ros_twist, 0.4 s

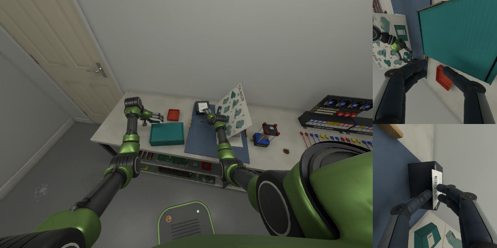R 780 -320 87, 97 9 -24, 24 2 97, 9, tips 0 -14 146, 12 12 147, -12 12 147. L 702 51 156, 1 -73 -68, 24 67 -71, 30, tips 0 24 145, 12 -23 147, -12 -23 147. Base. Head -12 52. Camera 109 -16 843, 60 -13 -79, -21 -98 0

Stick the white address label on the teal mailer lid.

right_twist: {linear: {x: 0.003, y: -0.001, z: 0.001}, angular: {x: 0.00, y: 0.00, z: 0.00}}
right_gripper: {position: 0.000}
right_thumb: {thumb_x: 0.000, thumb_y: 0.015, thumb_z: 0.000}
right_index: {index_x: 0.000, index_y: -0.013, index_z: 0.000}
right_middle: {middle_x: 0.000, middle_y: -0.013, middle_z: 0.000}
left_twist: {linear: {x: 0.000, y: 0.000, z: 0.000}, angular: {x: 0.00, y: 0.00, z: 0.00}}
left_gripper: {position: 0.030}
left_thumb: {thumb_x: 0.000, thumb_y: 0.000, thumb_z: 0.000}
left_index: {index_x: 0.000, index_y: 0.000, index_z: 0.000}
left_middle: {middle_x: 0.000, middle_y: 0.000, middle_z: 0.000}
cmd_vel: {linear: {x: 0.000, y: 0.000}, angular: {z: 0.000}}
head: {pan: 0.00, tilt: 0.00}
